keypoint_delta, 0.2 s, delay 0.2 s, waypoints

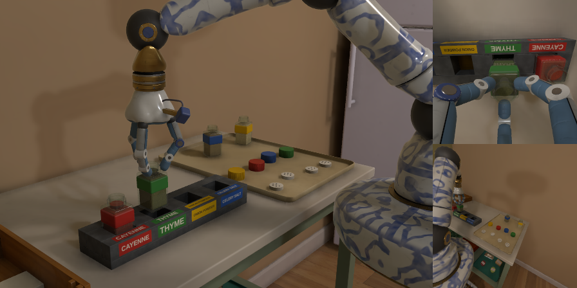R -123 301 843, -1 100 1, -96 -1 -29, 29, tips 0 -22 146, 19 11 146, -21 11 146. Base. Camera 444, 0 29 96, 100 0 0

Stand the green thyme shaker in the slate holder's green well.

R504507504485499490513499497t500507497i490495496m510495495 B501499500
